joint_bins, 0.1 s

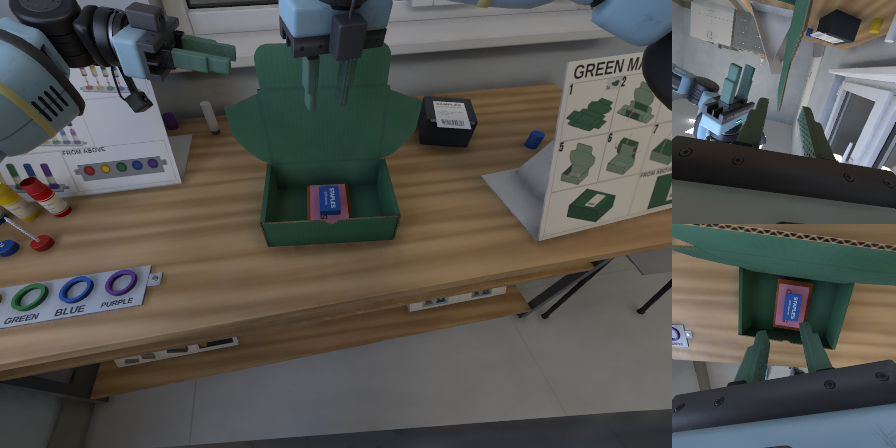R joints 141 11 -88 71 100 -91 40, 597 -15 1008, 16 11 -98, 36 -93 -5, 36. L joints 114 30 -60 51 142 -77 108, 678 133 1029, 0 -98 -20, 100 0 -1, 36. Torso joints 311. Base. Camera 219 -4 1204, 62 -4 -79, -6 -100 0

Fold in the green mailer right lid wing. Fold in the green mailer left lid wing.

128 135 133 131 132 122 109 83 128 128 128 128 128 128 128 84 128 128 128 128
